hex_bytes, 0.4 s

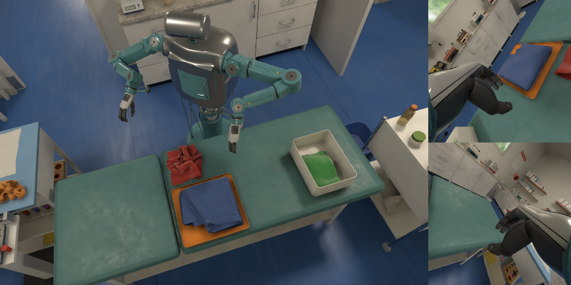R -569 1271 1012, -13 96 -27, -44 -30 -85, 40, tips 15 20 124, 21 74 125, 4 75 125. L 12 1286 810, 1 100 0, 13 0 99, 45, tips 15 -17 124, 21 -77 125, 4 -77 125. Base. Camera 2253, -6 84 54, 100 7 0

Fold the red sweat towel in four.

80080080080080080095C80080080080080080080080080080080080080080080086C8008008008008008008008008008F0636787
